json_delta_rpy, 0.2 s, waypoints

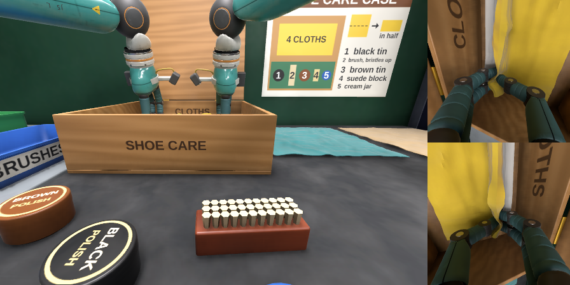R 660 -28 38, 34 0 -94, 94 0 34, 0, tips 0 -8 142, 12 3 145, -12 4 145. L 662 164 40, 35 0 -94, -94 -1 -35, 0, tips 0 4 141, 12 -6 145, -12 -7 145. Base. Head 0 17. Camera 182 0 126, 96 0 -29, 0 -100 0

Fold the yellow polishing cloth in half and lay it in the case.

{"right": {"position": {"x": 0.2, "y": -1.1, "z": 1.7}, "rotation": {"roll": 0.0, "pitch": -0.7, "yaw": 0.0}, "thumb": {"thumb_x": 0.0, "thumb_y": 4.0, "thumb_z": -1.5}, "index": {"index_x": 0.0, "index_y": -2.0, "index_z": -2.0}, "middle": {"middle_x": 0.0, "middle_y": -3.5, "middle_z": -3.0}}, "left": {"position": {"x": 0.1, "y": 0.4, "z": 1.7}, "rotation": {"roll": 0.0, "pitch": -0.7, "yaw": 0.0}, "thumb": {"thumb_x": 0.0, "thumb_y": -3.0, "thumb_z": -1.0}, "index": {"index_x": 0.0, "index_y": 6.0, "index_z": -3.5}, "middle": {"middle_x": 0.0, "middle_y": 5.5, "middle_z": -3.0}}, "head": {"pan": 0.1, "tilt": -0.1}}
